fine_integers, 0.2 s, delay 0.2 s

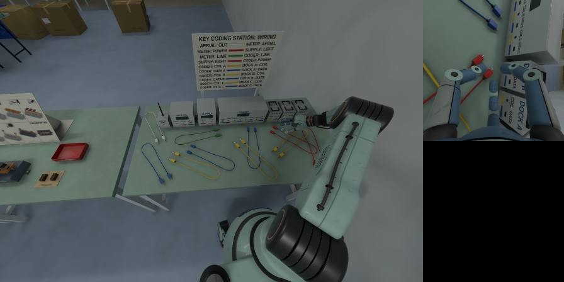R 526 -354 73, 52 52 -68, 85 -39 35, 30, tips 0 -23 147, 20 11 146, -19 11 147. Base. Head -11 56. Camera 40 196 767, 54 -11 -83, -19 -98 0
52580,-35415,7278,-22237,-16731,-11974,2954,0,-2277,14662,2017,1111,14618,-1947,1132,14652,0,0,0,-1962,9828

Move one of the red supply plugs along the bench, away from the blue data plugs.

53242,-35415,4886,-22426,-16565,-12302,2980,0,-2348,14597,2042,1124,14628,-1946,1124,14628,-4,-3,0,-1959,9828
